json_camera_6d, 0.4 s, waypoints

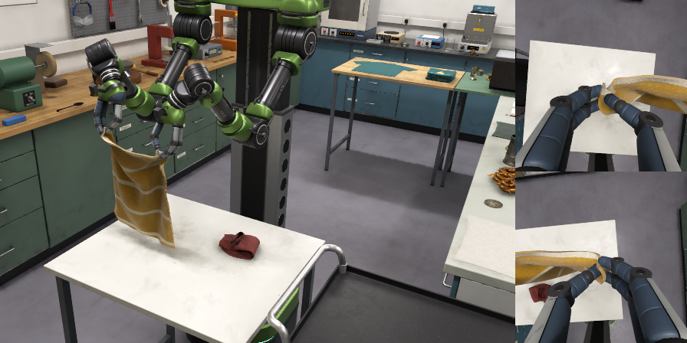R -462 -128 1523, -20 97 9, -88 -22 41, 0, tips 0 -6 146, 12 4 147, -12 4 147. L -272 -52 1446, -20 97 9, -89 -22 41, 0, tips 0 12 144, 12 -4 146, -12 -3 146. Base. Camera 1045, 4 -91 -41
{"right": {"position": [-0.462, -0.128, 1.523], "rotation": [-0.423, -0.004, -0.906, -0.883, -0.223, 0.413], "gripper": 0.000, "thumb": [0.000, -0.006, 0.146], "index": [0.012, 0.004, 0.147], "middle": [-0.012, 0.004, 0.147]}, "left": {"position": [-0.272, -0.052, 1.446], "rotation": [-0.418, -0.005, -0.908, -0.885, -0.222, 0.408], "gripper": 0.000, "thumb": [0.000, 0.012, 0.144], "index": [0.012, -0.004, 0.146], "middle": [-0.012, -0.003, 0.146]}, "base": [0.000, 0.000, 0.000]}

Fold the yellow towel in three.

{"right": {"position": [-0.464, -0.127, 1.523], "rotation": [-0.421, 0.002, -0.907, -0.883, -0.227, 0.410], "gripper": 0.000, "thumb": [0.000, 0.023, 0.127], "index": [0.012, -0.017, 0.135], "middle": [-0.012, -0.019, 0.134]}, "left": {"position": [-0.272, -0.052, 1.446], "rotation": [-0.422, 0.002, -0.906, -0.884, -0.220, 0.412], "gripper": 0.000, "thumb": [0.000, -0.013, 0.130], "index": [0.012, 0.017, 0.135], "middle": [-0.012, 0.016, 0.135]}, "base": [0.000, 0.001, 0.000]}
